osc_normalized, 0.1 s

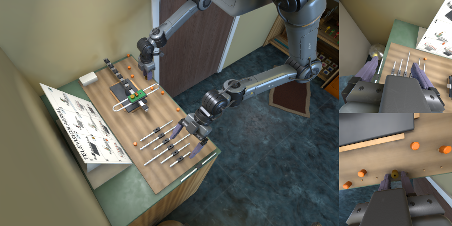R 237 -225 28, 0 0 -100, 7 -100 0, 31. L 372 297 207, 63 11 -76, 17 -98 0, 94. Base. Camera 624 539 967, -32 -43 -84, -84 54 4

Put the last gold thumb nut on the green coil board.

[0.003, -0.002, -0.007, 0.000, 0.000, 0.000, 0.99, 0.000, 0.000, 0.000, 0.000, 0.000, 0.000, -1.00, 0.000, 0.000, 0.000]
